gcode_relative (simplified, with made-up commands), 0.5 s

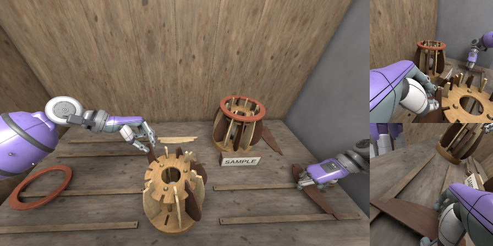R 379 -495 17, 0 0 -100, 1 100 0, 38, tips 15 10 116, 15 83 116, 6 44 75, -10 40 66. L 434 94 226, -37 -50 -78, -72 69 -10, 1, tips 15 -39 124, 24 -55 126, 6 -55 125, -10 -43 56. Base. Camera 147 -4 558, 77 -4 -64, -5 -100 0

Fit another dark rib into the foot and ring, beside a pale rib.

T1 G91 G1 X0.2 Y0.0 Z-2.8 A0.0 B0.0 C-0.3 S21.5
T1 M100 (thumb) 0.2 7.2 2.3
T1 M100 (index) 1.1 -7.6 0.9
T1 M100 (middle) 0.0 0.0 -2.8
T1 M100 (ring) 0.0 0.2 -2.4
T2 G91 G1 X0.1 Y0.0 Z-5.6 A0.0 B0.0 C0.0 S0.0
